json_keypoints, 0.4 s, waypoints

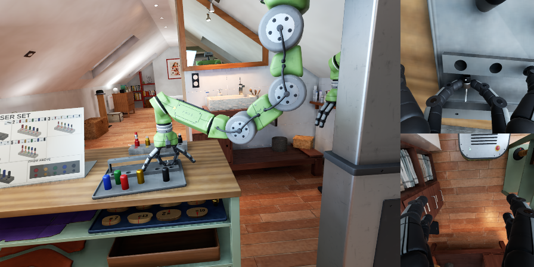R 356 -155 127, 0 0 -100, 0 100 0, 126, tips 18 -74 147, 18 74 147, -18 74 147, -18 -74 147. L 269 578 21, 9 2 -100, -20 98 0, 126, tips 18 98 132, 18 -101 130, -18 -15 148, -18 13 148. Base. Camera -585 448 369, 97 -1 -25, -3 -100 -7
{"right": {"points": [356.3, -154.9, 247.5, 356.1, -228.1, 127.5, 356.2, -82.0, 127.4], "thumb": [18.4, -73.8, 146.7], "index": [18.4, 73.6, 146.7], "middle": [-18.4, 73.6, 146.7], "ring": [-18.4, -73.6, 146.7]}, "left": {"points": [258.3, 575.5, 140.9, 254.5, 649.1, 21.3, 284.3, 506.1, 21.6], "thumb": [18.4, 98.4, 131.8], "index": [18.4, -100.9, 130.2], "middle": [-18.4, -14.6, 148.1], "ring": [-18.4, 13.1, 147.7]}, "base": [0.0, 0.0, 0.000]}

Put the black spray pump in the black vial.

{"right": {"points": [356.6, -155.0, 247.5, 356.4, -228.0, 127.5, 356.4, -81.9, 127.5]}, "left": {"points": [240.8, 573.3, 159.1, 237.0, 646.9, 39.6, 266.8, 503.9, 39.8], "index": [18.4, -100.9, 130.1], "middle": [-18.4, -2.6, 143.7], "ring": [-18.4, 0.9, 142.9]}, "base": [0.1, 0.0, 0.000]}
